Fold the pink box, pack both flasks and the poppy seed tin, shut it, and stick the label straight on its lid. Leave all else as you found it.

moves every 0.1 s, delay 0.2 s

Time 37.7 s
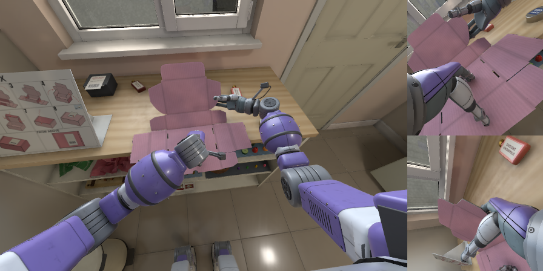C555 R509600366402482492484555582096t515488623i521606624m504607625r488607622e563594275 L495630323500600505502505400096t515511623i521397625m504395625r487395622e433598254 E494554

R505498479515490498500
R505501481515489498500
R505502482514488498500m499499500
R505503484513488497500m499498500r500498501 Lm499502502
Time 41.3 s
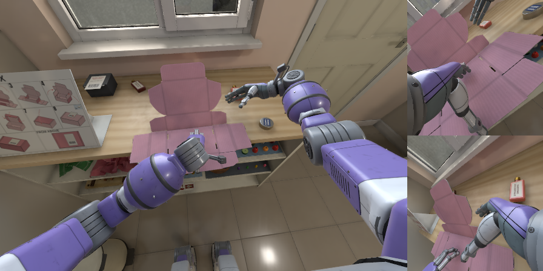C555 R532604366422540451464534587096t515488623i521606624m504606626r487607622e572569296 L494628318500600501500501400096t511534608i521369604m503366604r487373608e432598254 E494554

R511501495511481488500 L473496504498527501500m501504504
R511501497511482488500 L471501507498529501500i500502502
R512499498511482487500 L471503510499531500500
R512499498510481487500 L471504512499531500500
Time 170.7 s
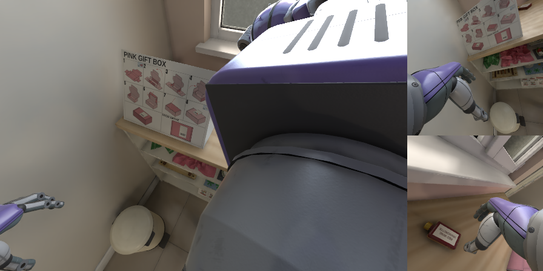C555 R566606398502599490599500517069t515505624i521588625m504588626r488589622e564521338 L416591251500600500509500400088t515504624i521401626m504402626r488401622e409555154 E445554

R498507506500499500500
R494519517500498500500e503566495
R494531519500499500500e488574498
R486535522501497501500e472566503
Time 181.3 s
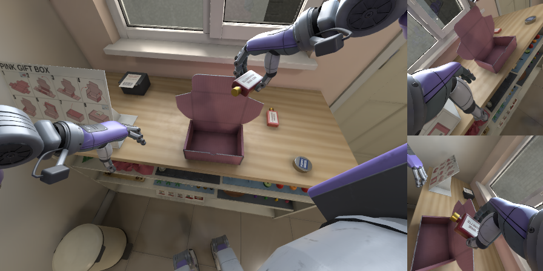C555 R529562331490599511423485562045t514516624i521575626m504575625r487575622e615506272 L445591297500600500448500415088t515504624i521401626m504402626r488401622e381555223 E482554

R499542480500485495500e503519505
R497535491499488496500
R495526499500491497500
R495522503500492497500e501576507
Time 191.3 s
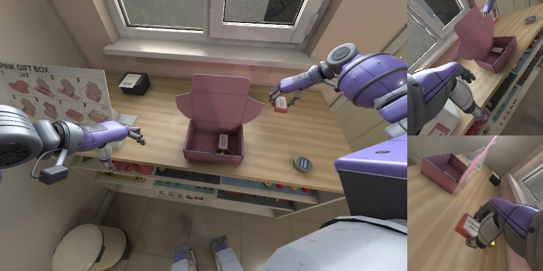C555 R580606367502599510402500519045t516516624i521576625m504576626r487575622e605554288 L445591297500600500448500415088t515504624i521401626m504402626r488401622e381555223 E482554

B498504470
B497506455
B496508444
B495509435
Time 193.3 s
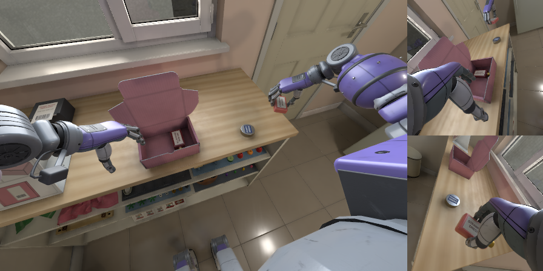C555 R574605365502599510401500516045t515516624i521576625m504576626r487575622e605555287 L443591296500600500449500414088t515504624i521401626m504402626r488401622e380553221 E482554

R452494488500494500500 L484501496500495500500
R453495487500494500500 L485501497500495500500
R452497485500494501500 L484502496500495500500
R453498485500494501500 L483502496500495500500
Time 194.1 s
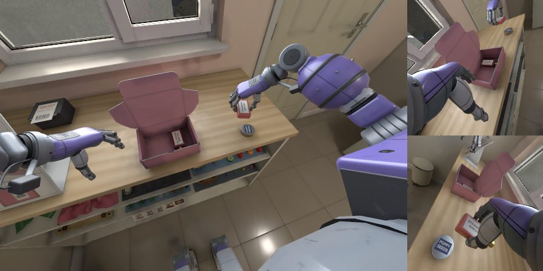C555 R532602353500599511400500499045t515516624i521576625m504576626r487575622e597561292 L430592293500600500463500407088t515504624i521401626m504402626r488401622e378545208 E482554

R453501482500494500500 L484502496500495500500
R452502482500494501500 L484502496500495500500
R453501483500494501500 L484501497500495500500
R453501482500494500500 L483502496500495501500
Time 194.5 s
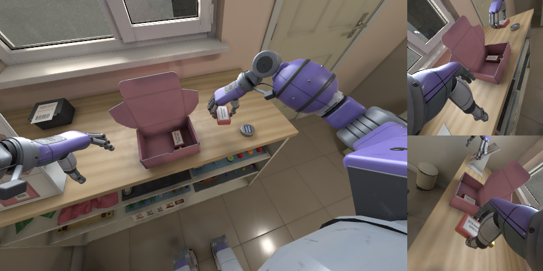C555 R514603346500599510400501491045t515516624i521576625m504576626r487575622e590565296 L424593291500600500468500405088t515504624i521401626m504402626r488401622e377542204 E482554

R453501482500494500500 L484502496500495500500
R454502483500494501500 L484502496500495500500
R454502483500494501500t499527494i499485497r501496499 L484502496500495500500
R454501483500494500500 L484502496500495500500
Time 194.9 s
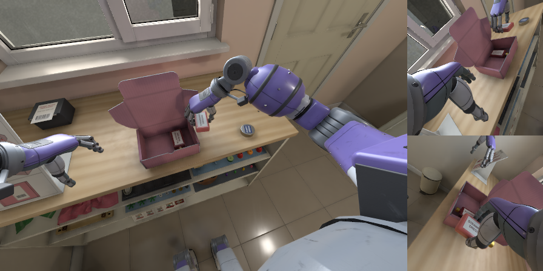C555 R493604338499599510402500482045t515516624i521576625m504576626r487575622e577571301 L417594290500600500475500403088t515504624i521401626m504402626r488401622e377537199 E482554

R453501482500494500500 L484501496500495500500
R453502482500494500500 L484501496500496500500
R453502482501494501500 L484502496500496500500
R456501483501494501500 L485502496500495500500
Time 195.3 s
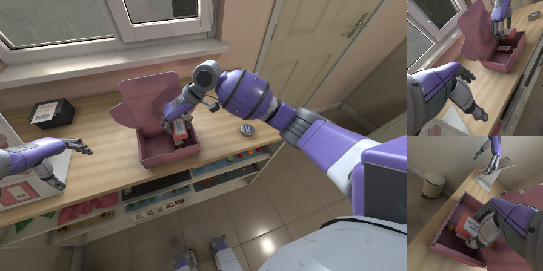C555 R471606330497600510404500472045t515516624i520576625m504576626r488576622e557574306 L409594288500600500484500401088t515504624i521401626m504402626r488401622e378532195 E482554

R473500489 L491501497
R491499497500499500500
hold
hold
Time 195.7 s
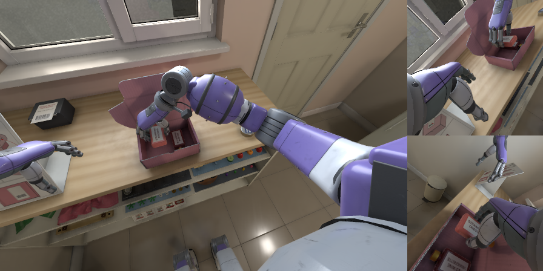C555 R456606324497599510406500466045t515516624i520576625m504576626r488576622e547575307 L404595286500600500489500401088t515504624i521401626m504402626r488401622e379529193 E482554

hold
hold
R500516499
R500534499
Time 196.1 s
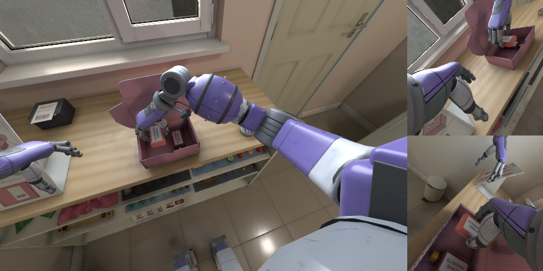C555 R456606324496599510406500465045t515516624i520576625m504576626r488576622e546575306 L404595286500600500489500401088t515504624i521401626m504402626r488401622e378529193 E482554

R500541499
R500538500
R500530500
R500521500
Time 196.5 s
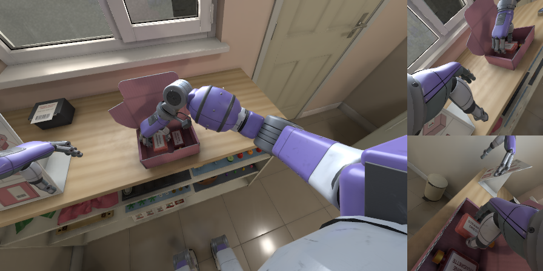C555 R456620324496599510406500465045t515516624i520576625m504576626r488576622e546580302 L404595286500600500488500401088t515504624i521401626m504402626r488401622e378529193 E482554

R500511500
hold
hold
hold
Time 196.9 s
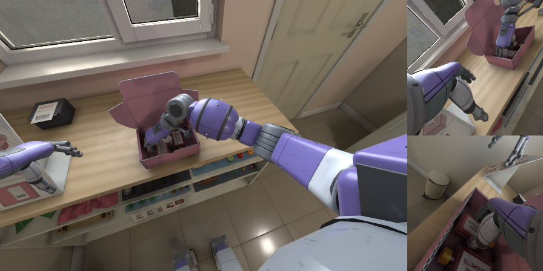C555 R456628324496599510406500465045t515516624i520576625m504576626r488576622e546582300 L404595286500600500488500401088t515504624i521401626m504402626r488401622e378529193 E482554

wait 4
Rt500514498i500492499m501495499r500498500
R501499500t499500500i500499500m500499500r500499500
R501498500t500499500i500501500m500501500r500501500
R500498500t500499500i500502500m500502500r500502500
R500497500t500499500i500503500m500503500r500503500
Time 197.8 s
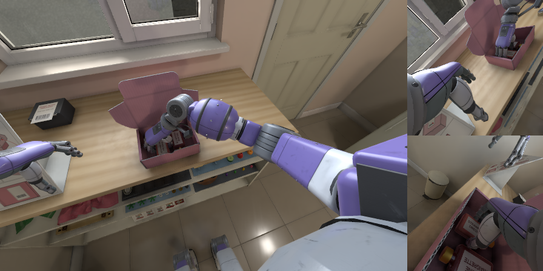C555 R456628324496599510406500465047t515514625i521576626m504576626r488576622e546582300 L404595286500600500488500401088t515504624i521401626m504402626r488401622e378529193 E482554

R500496500t500498500i500503500m500503500r500503500
R500489500t500493500i500508500m500508500r500508500
R500479500t500492500i500510500m500510500r500510500
R500466500
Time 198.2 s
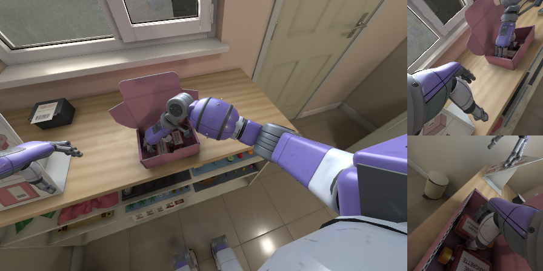C555 R456626324496599510406500465053t515512625i521580626m504580626r488579622e546582301 L404595286500600500488500401088t515504624i521401626m504402626r488401622e378529193 E482554

R502459500i500503500m500504499
R508458502499502500500m500501499
R517465505499505500500
R531479509499510500500t500501500
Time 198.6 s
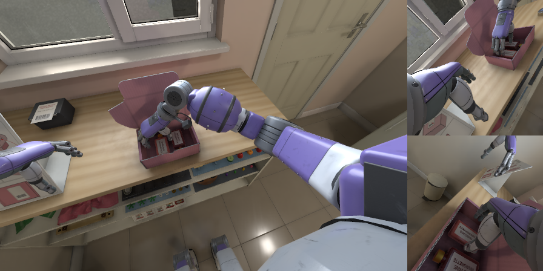C555 R457611324496599510406500466069t515505625i521588626m504589626r488588622e548577305 L404595286500600500488500401088t515504624i521401626m504402626r488401622e378529193 E482554

R543493512499513500500e542497496
R548501513498514500500e546498491
R550502514498515500500e546497488
R548502514498515500500
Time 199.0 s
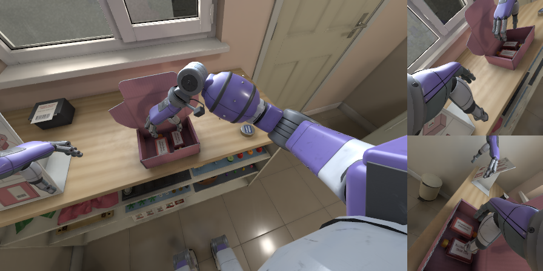C555 R471604328497600509402499481069t515505625i521588626m504589625r488589622e564575304 L404595286500600500488500401088t515504624i521401626m504402626r488401622e378529193 E482554

R548502513498515500500
R548501513498514500500
R549502514498514500500
R548502514499515500500
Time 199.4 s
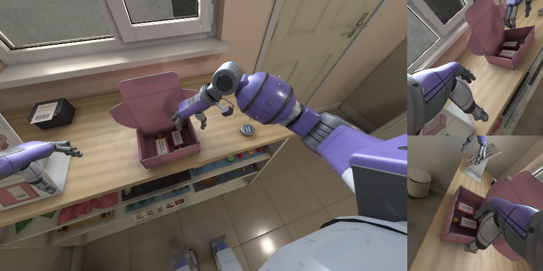C555 R492604334499600507400498503068t515505625i521588626m504589625r488589622e582572297 L404595286500600500488500401088t515504624i521401626m504402626r488401622e378529193 E482554

R549501514499515500500
R548501513498514500500
R548501514498515500500
R548502514499515500500
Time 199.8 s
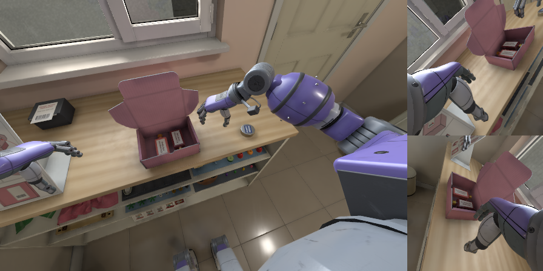C555 R513605340499600505403498525068t515505625i521588626m504589625r488589622e598565289 L404595286500600500488500401088t515504624i521401626m504402626r488401622e378529193 E482554

R549502514499515500500
R549502514498514500500
R549501514498514500500
R548501514498515500500
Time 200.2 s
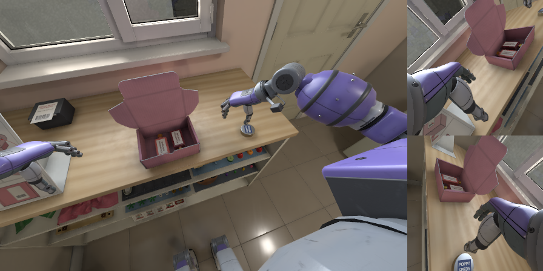C555 R534606346500600502411499546068t515505625i521588626m504589625r488589622e608556281 L404595286500600500488500401088t515504624i521401626m504402626r488401622e378529193 E482554

R545501513499514500500
R527501508500508500500
R510500503
hold
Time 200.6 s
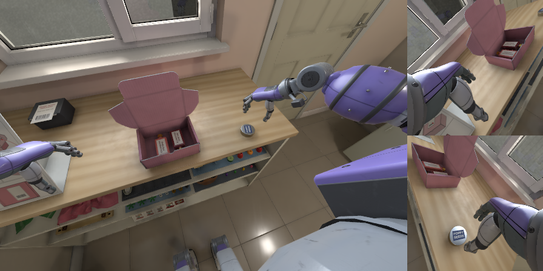C555 R554606352499600500422499563068t515505625i521588626m504589625r488589622e614547277 L404595286500600500488500401088t515504624i521401626m504402626r488401622e378529193 E482554

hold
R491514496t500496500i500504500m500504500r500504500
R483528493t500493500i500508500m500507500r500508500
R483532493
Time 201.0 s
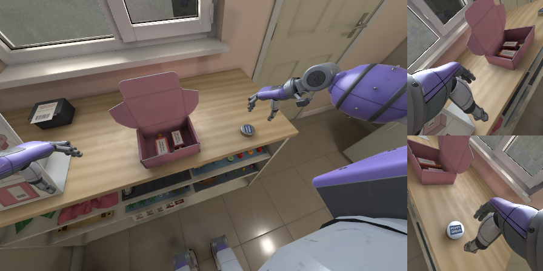C555 R555606352500600501423499563069t515505625i521588626m504589625r488589622e614548277 L404595286500600500488500401088t515504624i521401626m504402626r488401622e378529193 E482554

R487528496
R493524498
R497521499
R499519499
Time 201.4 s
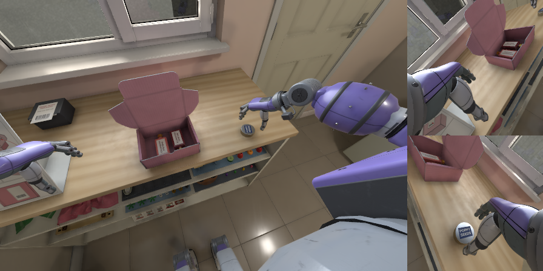C555 R548620349500600500423499563083t515498625i521596626m504595625r488596622e610557277 L404595286500600500488500401088t515504624i521401626m504402626r488401622e378529193 E482554

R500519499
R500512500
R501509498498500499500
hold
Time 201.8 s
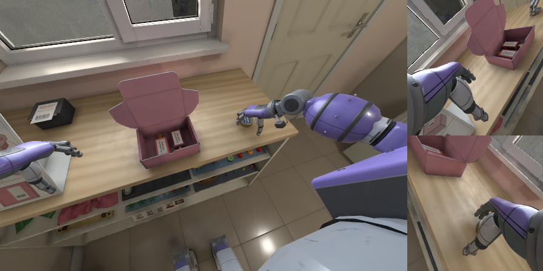C555 R547626350499600502423498563083t515498625i521596626m504596625r488596621e609561277 L404595286500600500488500401088t515504624i521401626m504402626r488401622e378529193 E482554

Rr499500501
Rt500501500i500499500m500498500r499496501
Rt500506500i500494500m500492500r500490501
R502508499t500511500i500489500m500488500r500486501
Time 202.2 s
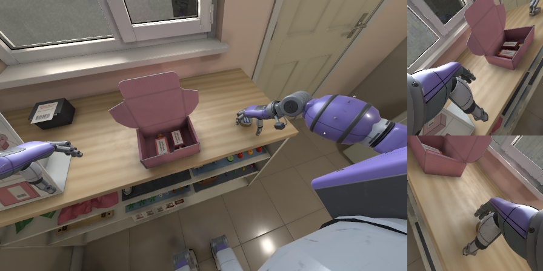C555 R547626350499600503423497563083t515498625i521596626m504596625r488597621e609560277 L404595286500600500488500401088t515504624i521401626m504402626r488401622e378529193 E482554

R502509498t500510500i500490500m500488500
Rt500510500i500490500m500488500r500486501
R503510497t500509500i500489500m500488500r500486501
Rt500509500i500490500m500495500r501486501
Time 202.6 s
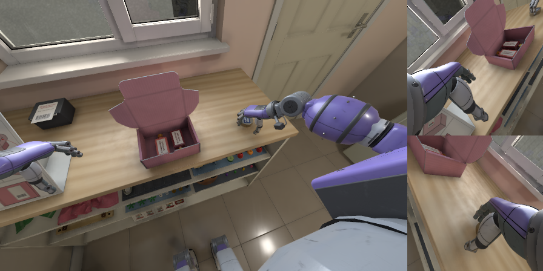C555 R547626350498600504422496563059t515510625i521584626m504583625r487593621e609561277 L404595286500600500488500401088t515504624i521401626m504402626r488401622e379529193 E482554

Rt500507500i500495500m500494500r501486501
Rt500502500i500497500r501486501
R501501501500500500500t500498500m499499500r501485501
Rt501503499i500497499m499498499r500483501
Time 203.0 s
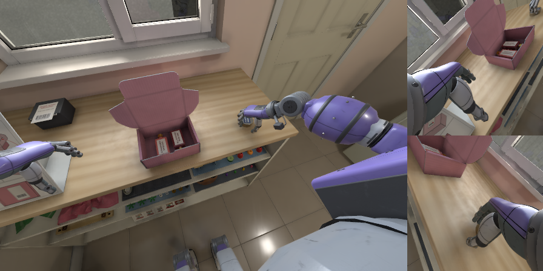C555 R547626351498600504422496563042t515519625i521574626m505577626r487591621e609561277 L404595286500600500488500401088t515504624i521401626m504402626r488401622e379529193 E482554

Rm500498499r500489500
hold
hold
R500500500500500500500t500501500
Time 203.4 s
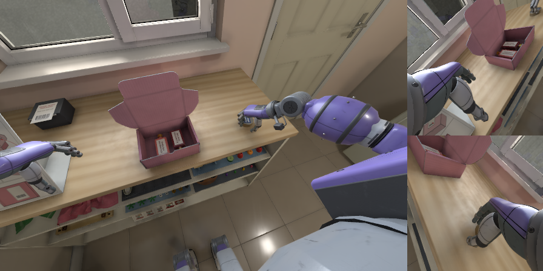C555 R546626351498600505422495562038t515521624i521571625m504575625r487577621e609561277 L404595286500600500488500401088t515504624i521401626m504402626r488401622e378529193 E482554

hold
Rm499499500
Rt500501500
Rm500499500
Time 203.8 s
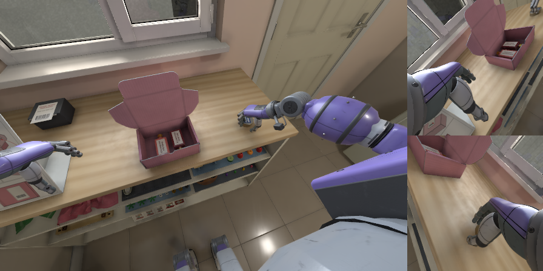C555 R546626351498600506422495562037t515522624i521571625m505575625r487575621e609561276 L404595286500600500488500401088t515504624i521401626m504402626r488401622e378529193 E482554

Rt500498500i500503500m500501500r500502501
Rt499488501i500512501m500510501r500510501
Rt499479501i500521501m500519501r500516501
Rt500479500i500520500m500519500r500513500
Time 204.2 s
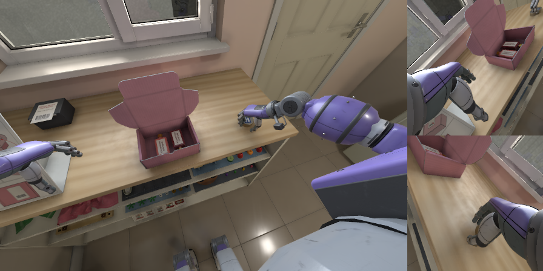C555 R546626351498600505422495562043t515519624i521576625m504577625r487577622e609561276 L404595286500600500488500401088t515504624i521401626m504402626r488401622e378529193 E482554

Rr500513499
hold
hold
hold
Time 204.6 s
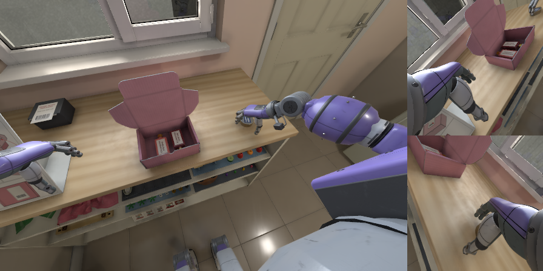C555 R546626351498600505422495562082t515499624i521595625m504595625r487595622e609561276 L404595286500600500488500401088t515504624i521401626m504402626r488401622e378529193 E482554

hold
R503495498t500499500i500502500m500502500r500501500
R507489498
R513487509498500499500t500499500m500501500
R519486523497501499500
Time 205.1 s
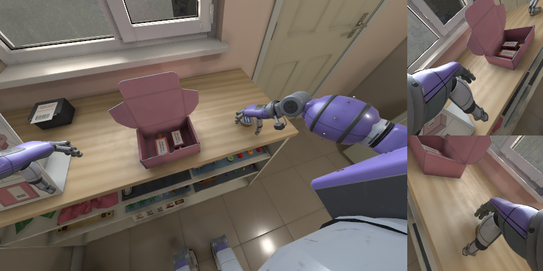C555 R547624350498600505422495562085t515497624i521597625m504597625r487597622e610558276 L404595286500600500488500401088t515504624i521401626m504402626r488401622e378529193 E482554

R521487531497501499500
R519490530497501499500
R512494519
R504497506499500499500
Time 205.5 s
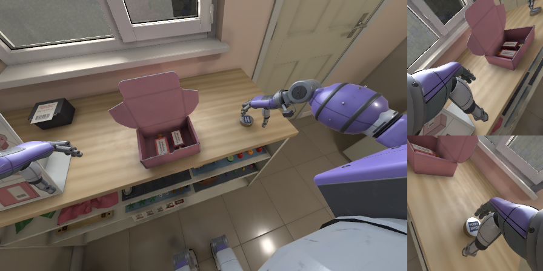C555 R555619360499600502423498563086t515497624i521597625m504597625r487597622e607560281 L404595286500600500488500401088t515504624i521401626m504402626r488401622e378529193 E482554

hold
R500500500
R498502500
R488506501
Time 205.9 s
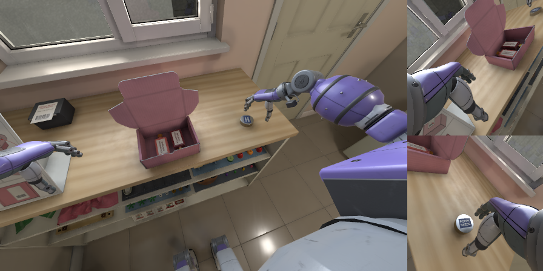C555 R557618363500600500423500563086t515497624i521597625m504597625r487597622e606560283 L404595286500600500488500401088t515504624i521401626m504402626r488401622e378529193 E482554

R479511502
R480515501
R486517501
R494518501
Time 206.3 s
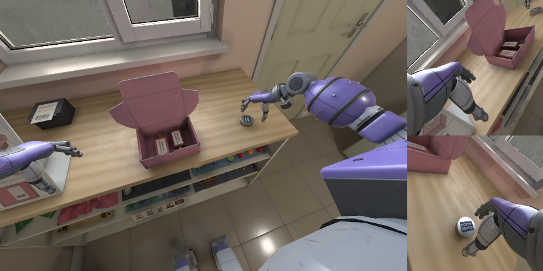C555 R551621364500600500423500563086t515497624i521597625m504597625r487597622e602564284 L404595286500600500488500401088t515504624i521401626m504402626r488401622e378529193 E482554

R499516500
R500510499
R500504500
hold
